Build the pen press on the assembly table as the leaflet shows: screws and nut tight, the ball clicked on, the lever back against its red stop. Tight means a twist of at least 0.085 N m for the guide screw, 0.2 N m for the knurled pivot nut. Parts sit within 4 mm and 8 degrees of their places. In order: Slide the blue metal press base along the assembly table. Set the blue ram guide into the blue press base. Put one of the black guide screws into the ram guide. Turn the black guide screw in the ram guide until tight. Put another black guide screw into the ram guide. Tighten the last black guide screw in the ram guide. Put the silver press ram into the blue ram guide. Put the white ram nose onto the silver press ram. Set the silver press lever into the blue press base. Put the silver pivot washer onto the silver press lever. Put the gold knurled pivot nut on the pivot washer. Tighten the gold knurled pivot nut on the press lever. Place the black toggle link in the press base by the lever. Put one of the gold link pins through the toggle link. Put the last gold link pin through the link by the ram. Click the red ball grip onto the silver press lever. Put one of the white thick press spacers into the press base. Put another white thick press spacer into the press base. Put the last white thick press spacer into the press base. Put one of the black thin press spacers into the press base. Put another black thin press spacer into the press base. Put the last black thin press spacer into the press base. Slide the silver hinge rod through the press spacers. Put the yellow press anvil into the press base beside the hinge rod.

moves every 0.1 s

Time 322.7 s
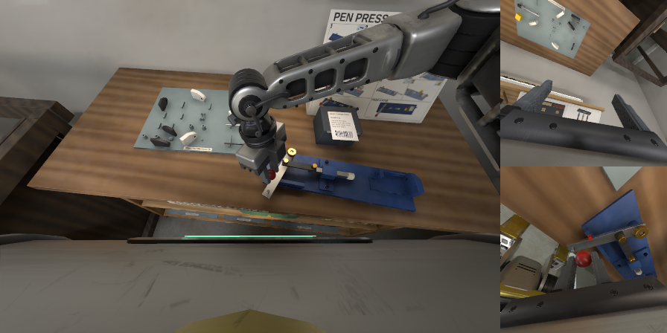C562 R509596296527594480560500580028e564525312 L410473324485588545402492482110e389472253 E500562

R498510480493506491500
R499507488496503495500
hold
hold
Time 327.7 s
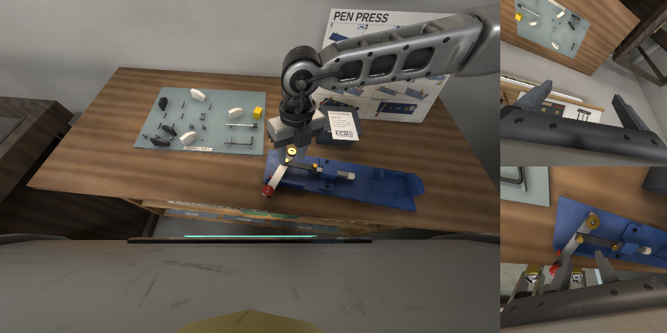C562 R525595310510598483596494526042e585522305 L410473324485588545402492482110e389472253 E500562

R523494529511523504500
R523494529511523504500
R522495528510522503500
R520495525508520503500e519495485
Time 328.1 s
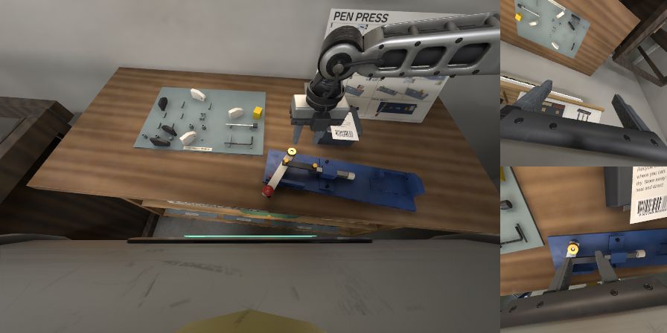C562 R535592322501600496600499491042e597520297 L410473324485588545402492482110e389472253 E500562

R515496518506514502500
R507498508503506500500
R501500502501502500500
hold
hold
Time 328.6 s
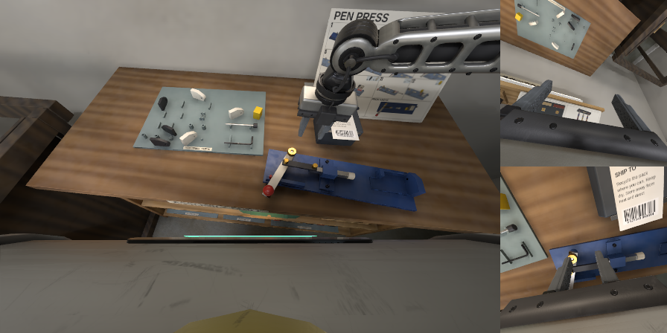C562 R538591326500600500598501481042e601519294 L410473324485588545402492482110e389472253 E500562

R500500499
B499500501
B495500509
B490500520
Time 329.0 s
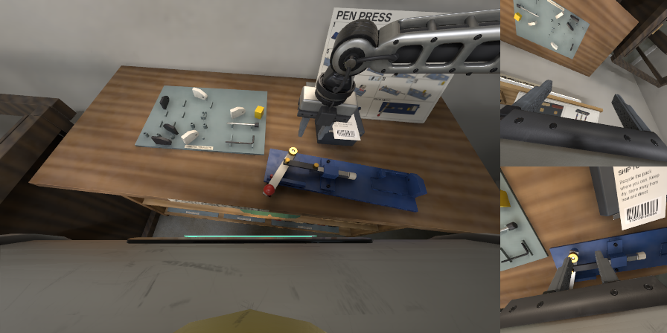C562 R538592325500600500598500482042e601519293 L410473324484588544402492482110e389472254 E500562

B489500524
B492500516
hold
B500500501
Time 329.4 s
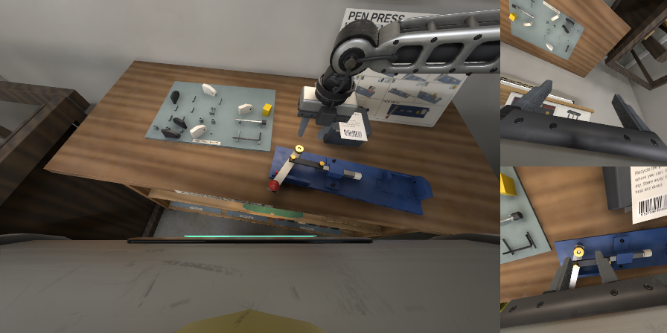C562 R538591325500600500598500482042e600519294 L410473324485588545402492482110e389472253 E500562

B500500502
B498500504
B497500506
B496500508
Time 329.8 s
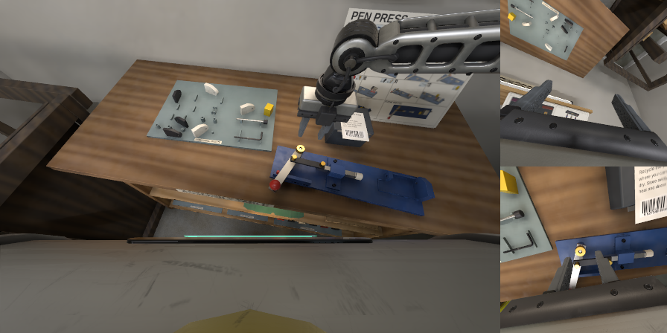C562 R538591325500600500598500482042e601519294 L410473324485588545402492482110e389472254 E500562

B495500509
B495500510
B494500512
B494500513
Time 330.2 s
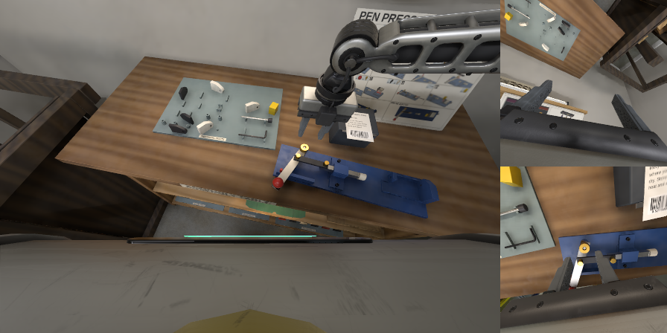C562 R538591325500600500598500482042e601519294 L410473324485588545402492482110e389472254 E500562

B493500513
B493500514
B493499515
B492499516
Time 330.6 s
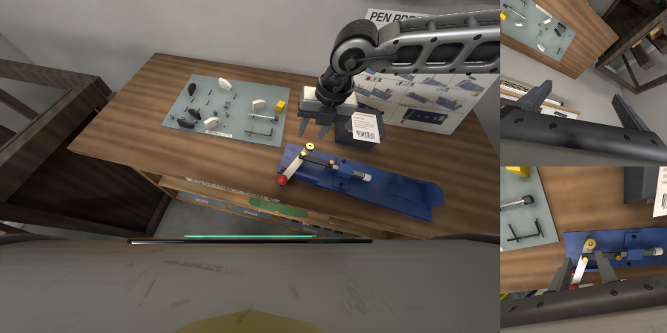C562 R538591325500600500598500482042e601519294 L410473324485588545402492482110e389472254 E500562

B492500517
B492500517
B492500517
B491500517
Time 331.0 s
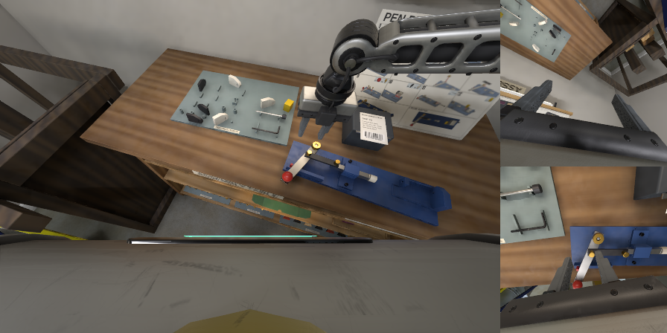C562 R538591325500600500598500482042e601519294 L410473324485588545402492482110e389472254 E500562

B491500517
B491500517
B492500517
B492500517
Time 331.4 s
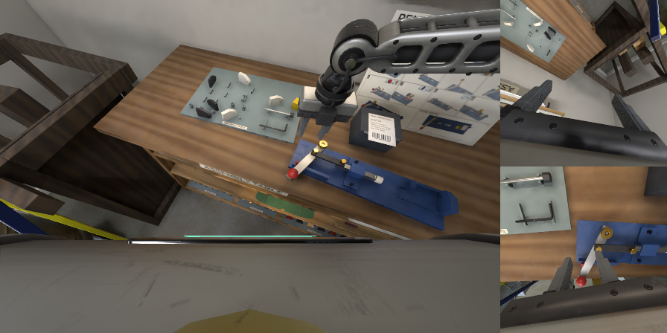C562 R538591325500600500598500482042e601519294 L410473324485588545402492482110e389472254 E500562

B492500516
B493500515
B493500515
B493500514
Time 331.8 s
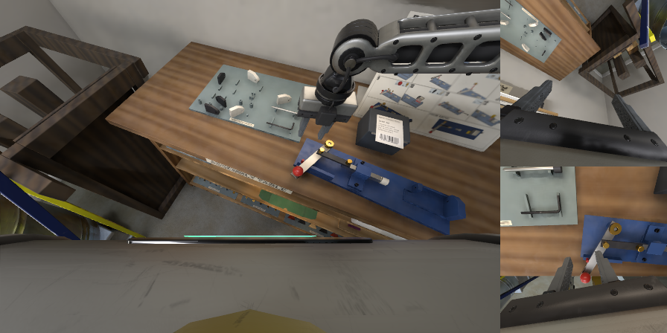C562 R538591325500600500598500482042e601519294 L410473324485588545402492482110e389472254 E500562

B494500513
B494500512
B495500510
B495500509
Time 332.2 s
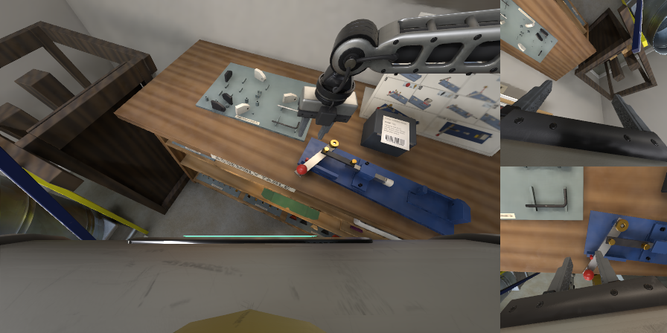C562 R538591325500600500598500482042e601519294 L410473324485588545402492482110e389472254 E500562

B496500508
B497500507
B498500505
B498500504
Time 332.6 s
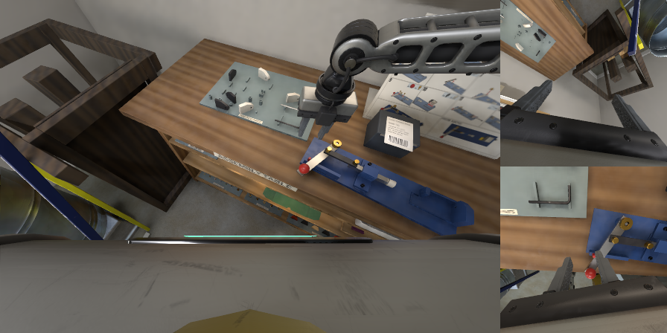C562 R538591325500600500598500482042e601519294 L410473324485588545402492482110e389472254 E500562

hold
hold
hold
hold
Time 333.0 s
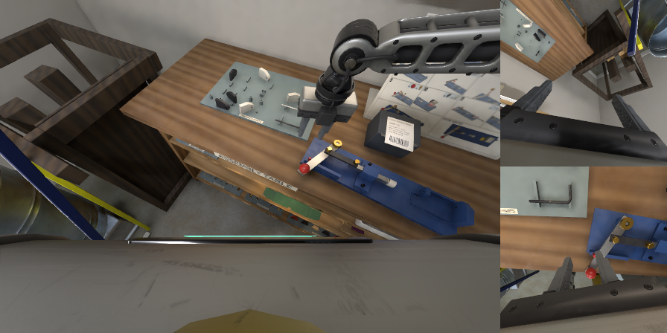C562 R538591325500600500598500482042e601519294 L410473324485588545402492482110e389472253 E500562

hold
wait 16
B501500503
B503500510
B505500520
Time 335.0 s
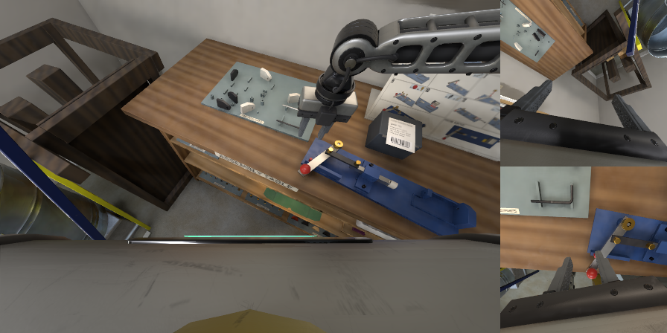C562 R538591325500600500598500482042e600519294 L410473324485588545402492482110e389472253 E500562

B507500530
R499500500 L499500500 B510500539
B513501547
R499500501 L499500500 B515501555
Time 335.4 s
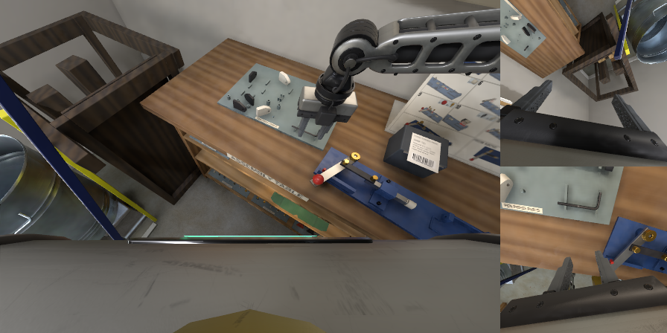C562 R537591325500600500598501482042e600519294 L410473324485588545402492482110e389472253 E500562

B516501562
B517501568
L500500499 B518501572
B519501576
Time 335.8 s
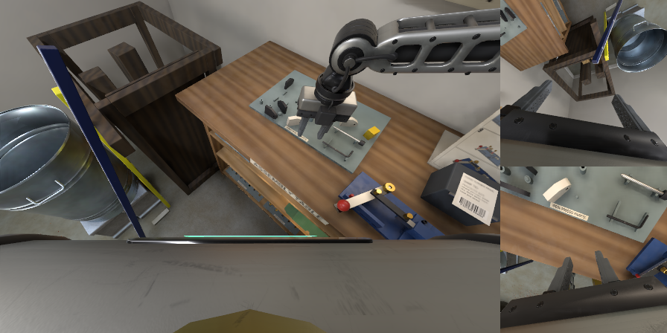C562 R537591326500600500598500482042e600519294 L410473323485588545402492482110e389472253 E500562

B520502578
L499500500 B521502579
B520501578
B519501576
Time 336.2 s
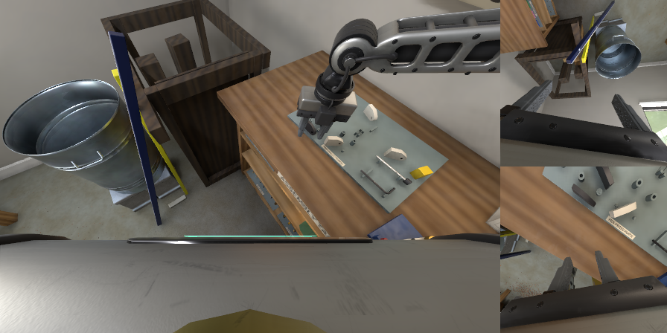C562 R537591325500600500598500482042e600519294 L410473323485588545402492482110e389472253 E500562

B519501573
B518501570
B517501564
B515501558
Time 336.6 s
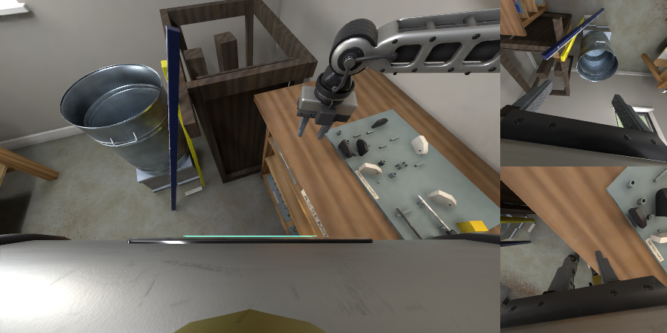C562 R537591325500600500598500482042e600519294 L410473323485588545402492482110e389472253 E500562

B513501550
L501500500 B510501542
B508500533
B506500524
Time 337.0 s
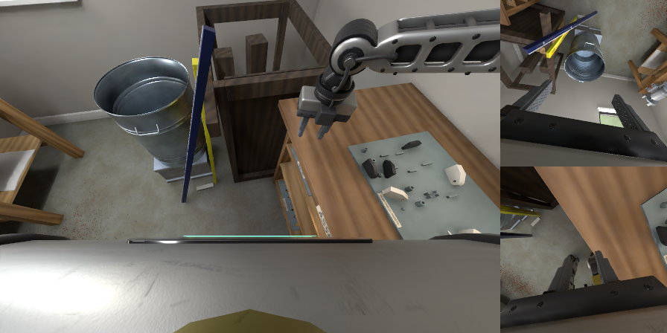C562 R537591326500600500598500482042e600519294 L410473323485588545402492482110e389472253 E500562

R501500500 B504500514
R501500499 L501500501 B504500505
R501500499 B512500503
B526500506
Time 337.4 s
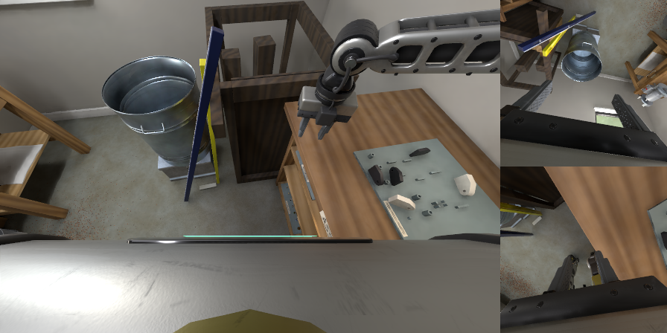C562 R538591326500600501598500482042e601519295 L410473324485588545402492482110e389472254 E500562

B538500509
B539500510
B529500507
B513500502
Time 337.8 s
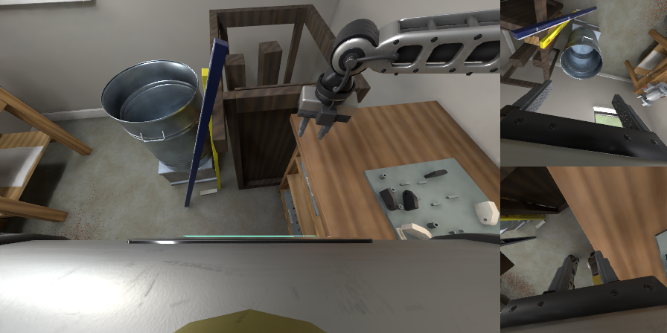C562 R538592325500600500598500482042e601519293 L410473324485588544402492482110e389472252 E500562

B501500494
B498500484
B499500471
B500500460
